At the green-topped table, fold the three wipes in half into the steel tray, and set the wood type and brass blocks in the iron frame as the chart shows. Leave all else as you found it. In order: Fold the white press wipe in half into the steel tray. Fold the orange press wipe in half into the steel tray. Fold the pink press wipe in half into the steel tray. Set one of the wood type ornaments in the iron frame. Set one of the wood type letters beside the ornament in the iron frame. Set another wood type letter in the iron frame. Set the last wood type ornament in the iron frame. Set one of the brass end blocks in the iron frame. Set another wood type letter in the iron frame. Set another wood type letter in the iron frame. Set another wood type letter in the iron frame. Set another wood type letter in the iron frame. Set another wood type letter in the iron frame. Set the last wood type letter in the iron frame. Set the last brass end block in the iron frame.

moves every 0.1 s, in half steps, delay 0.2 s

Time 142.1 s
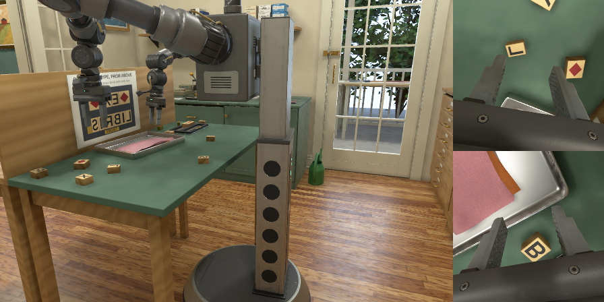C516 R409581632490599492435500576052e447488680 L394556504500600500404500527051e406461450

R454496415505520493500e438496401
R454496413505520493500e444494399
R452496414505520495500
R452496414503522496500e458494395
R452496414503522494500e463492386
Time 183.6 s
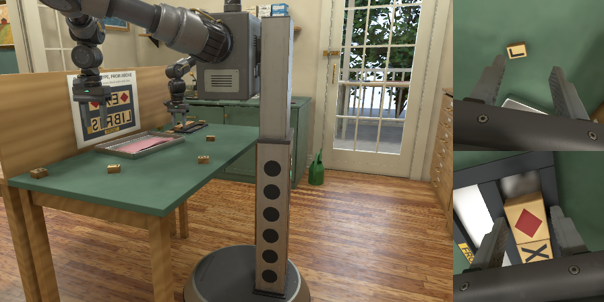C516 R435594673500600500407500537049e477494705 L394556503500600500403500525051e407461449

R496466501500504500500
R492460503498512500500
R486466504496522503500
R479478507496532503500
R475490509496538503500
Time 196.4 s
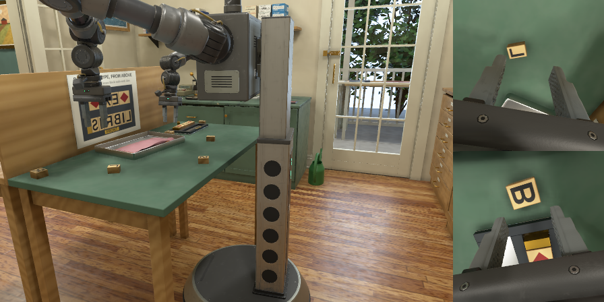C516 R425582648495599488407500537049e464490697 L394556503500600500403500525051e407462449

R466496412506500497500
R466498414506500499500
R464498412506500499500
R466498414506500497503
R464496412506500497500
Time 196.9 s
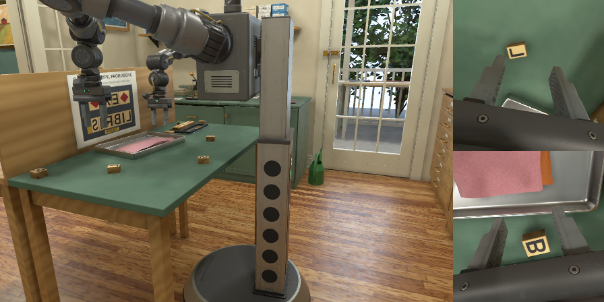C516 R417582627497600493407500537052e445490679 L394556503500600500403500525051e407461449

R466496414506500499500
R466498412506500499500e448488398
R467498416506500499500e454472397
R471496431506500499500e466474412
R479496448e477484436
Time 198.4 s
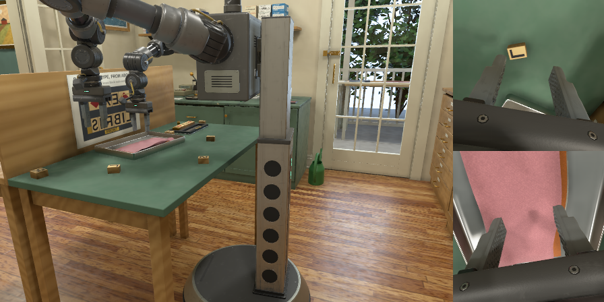C516 R404581595500600500406500535055e425486643 L395556501500600500403500523051e411461445

B500500566
L502500498 B500500573
B500500577
R502498500 B500500577
B500500574
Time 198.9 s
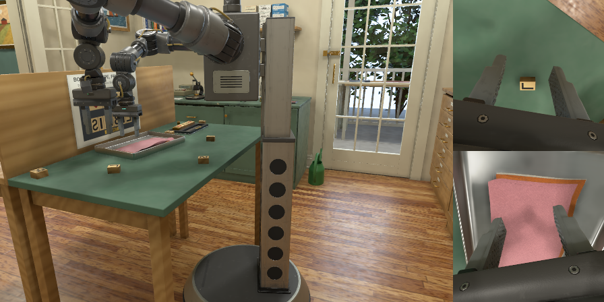C516 R397581568500600500401500513055e406486619 L410557474500600500400500501051e439462423

B500500567
B500500556
R499500504 B500500544
L499498504 B500500530
B500500514
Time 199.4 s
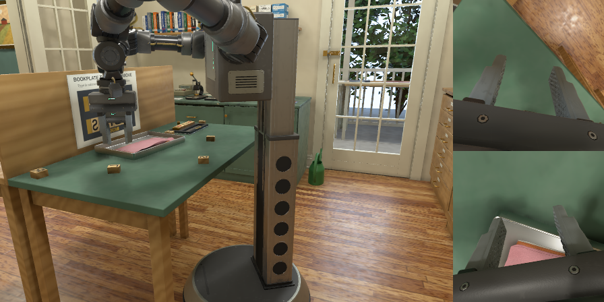C516 R397581538500600500401500489055e394486592 L432557450500600500403500478051e470462408

R499500504 L497500504
hold
L498500502
hold
hold
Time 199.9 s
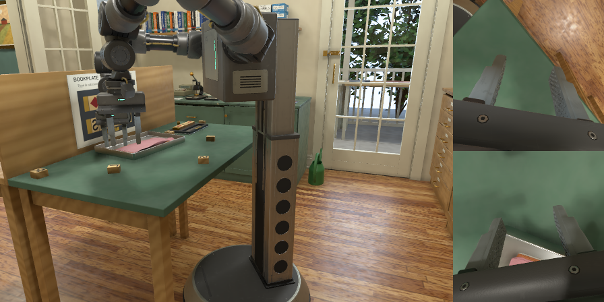C516 R397581534500600500401500485055e393486589 L435557447500600500403500474051e473462407

R502504486
R504508471
R509514450
R512518436500498500500 L500500500
R514520425
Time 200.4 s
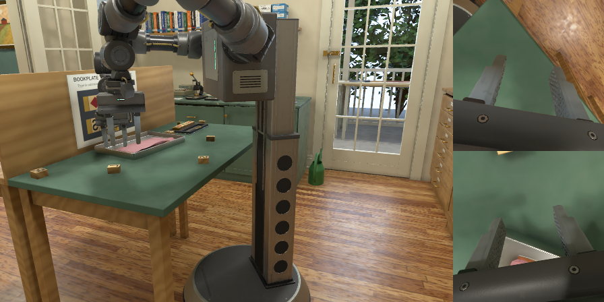C516 R398582531500600500401500486055e394487584 L435556447500600500403500474051e473462407

R513520428
R510524440
R507528459
R505530479
R501528492
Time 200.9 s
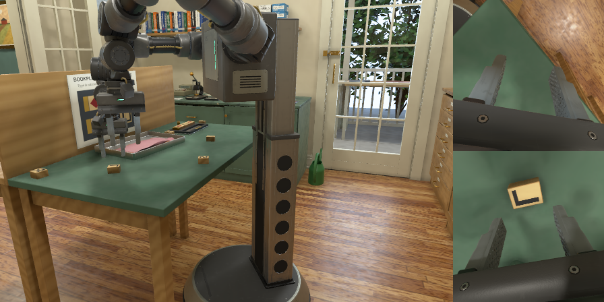C516 R400587516500600500401500485055e399492571 L435557447500600500403500474051e473462407

R500528498
R500526500
R500522502
R500514502
R500508500
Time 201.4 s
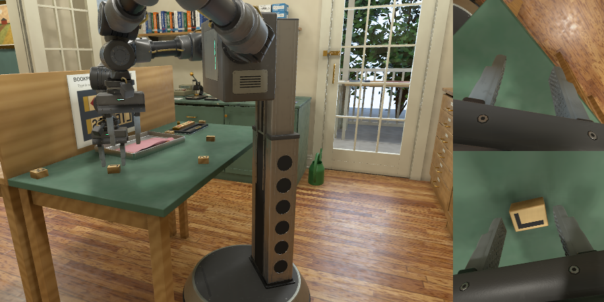C516 R401594513500600500401500485055e401498567 L435557447500600500403500474051e473462407

hold
hold
hold
R500500502500500500497
R500500502500500500497
R500500500500500500497
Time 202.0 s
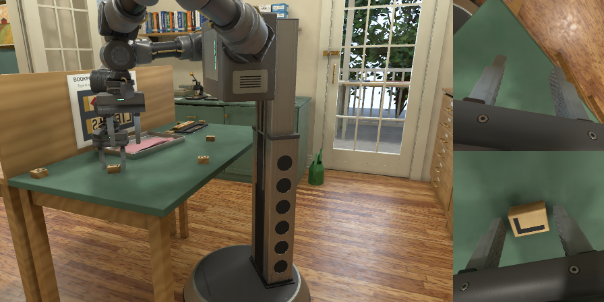C516 R401596513500600500401500485055e401499567 L435557447500600500403500474051e473462407

R500500500
R500500500500500500497
hold
R500500500500500500497
hold
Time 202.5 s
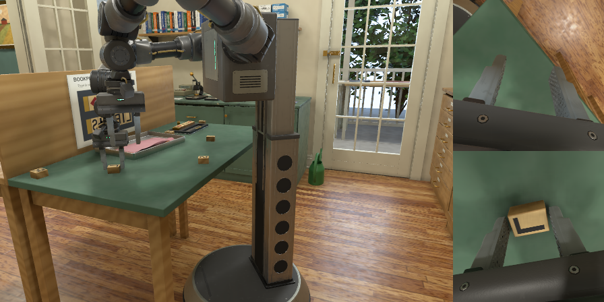C516 R401596513500600500401500485047e401499567 L435557447500600500403500474051e473462407

R500500500500500500497
hold
R500500500500500500497
hold
R502498502500500500497
hold
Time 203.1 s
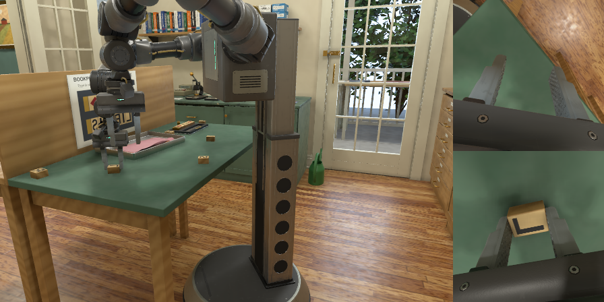C516 R401596513500600500401500485039e401499567 L435557447500600500403500474051e473462407

R500500500500500500497
R498500500500500500497
R500500500500500500497
R500500500500500500497
R500500500500500500497
R500498500500500500497
R500492500500500500497e500488498
R500482500500500500497
R500470502500500500497
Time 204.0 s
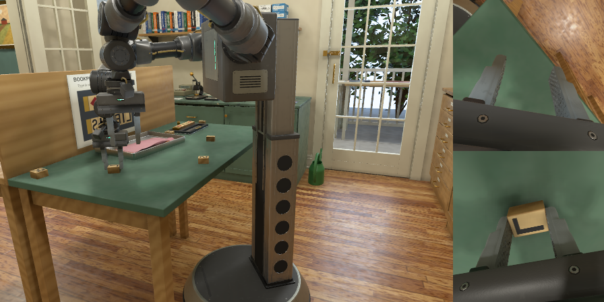C516 R401596513500600500401500485039e401498567 L435557447500600500403500474051e473462407

R499460506500500500497
R494458519500498500497
R489460536500496500497
R485466550500494500497
R482472559500494500497
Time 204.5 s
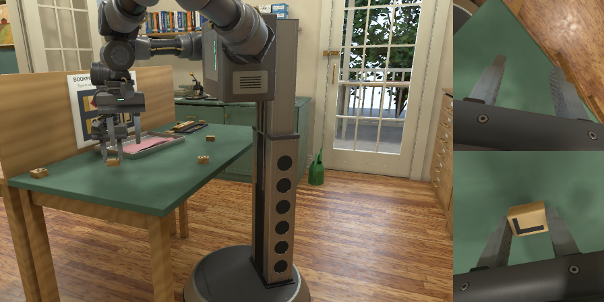C516 R400588515500600500401500484039e399491571 L435557447500600500403500474051e473462407

R483480555500494500497
R485486542500496500497
R493492523
hold
hold
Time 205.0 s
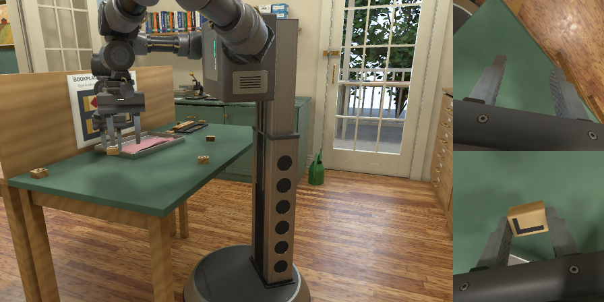C516 R397582527500600500402499480039e395487583 L435556448500600500403500474051e473462407

hold
hold
hold
B500500494
B500500483
B500500469
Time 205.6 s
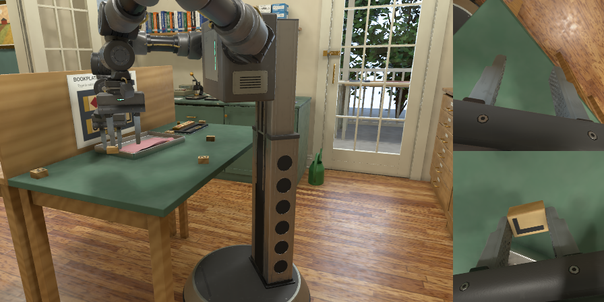C516 R397582527500600500402500480039e395487583 L435557447500600500403500474051e473462407

R499500504 L497500504 B500500456
B500500444
R499500506 B500500436
L500498502 B500500429
L500498502 B500500424
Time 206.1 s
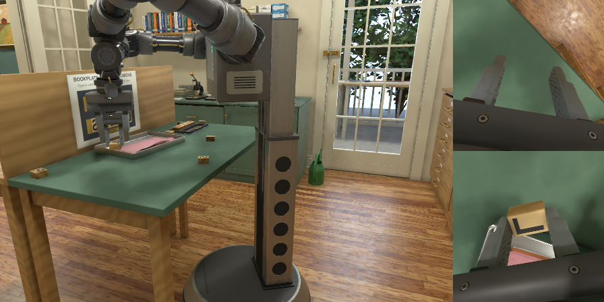C516 R394582545500600500400500494039e402487603 L421557461500600500401500488051e449462417

B500500420
B500500418
B500500420
B500500425
B500500431
